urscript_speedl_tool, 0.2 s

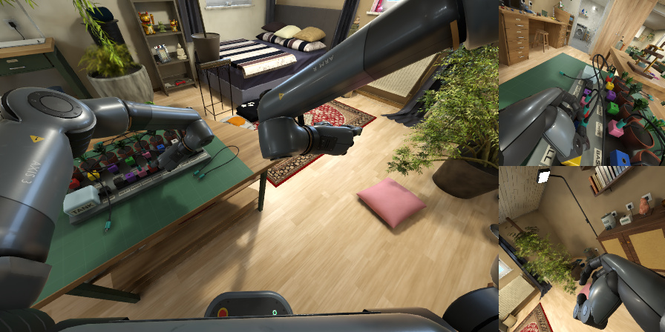R 233 261 378, 41 35 84, 90 1 -44, 5, tips 17 31 107, 25 62 109, 6 44 75, -13 40 66. L -351 464 460, -69 58 44, 42 -18 89, 0, tips 18 -34 107, 25 -57 108, 6 -45 63, -14 -43 57. Base. Head -1 47. Camera 526, 0 74 68, 100 0 0

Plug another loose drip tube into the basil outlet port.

speedl(in_tool([0.000, 0.000, 0.000, 0.00, 0.00, 0.00]), a=5) # right
rq_move(241) # right
set_thumb([0.000, 0.000, 0.000]) # right
set_index([0.000, 0.000, 0.000]) # right
set_middle([0.000, 0.000, 0.000]) # right
set_ring([0.000, 0.000, 0.000]) # right
speedl(in_tool([-0.009, -0.002, 0.006, 0.00, 0.00, 0.00]), a=5) # left
rq_move(255) # left
set_thumb([0.004, -0.005, 0.000]) # left
set_index([0.000, 0.000, 0.000]) # left
set_middle([0.000, 0.000, 0.000]) # left
set_ring([0.000, 0.000, 0.000]) # left
set_base([0.000, 0.000, 0.00])
set_head([0.00, 0.00])
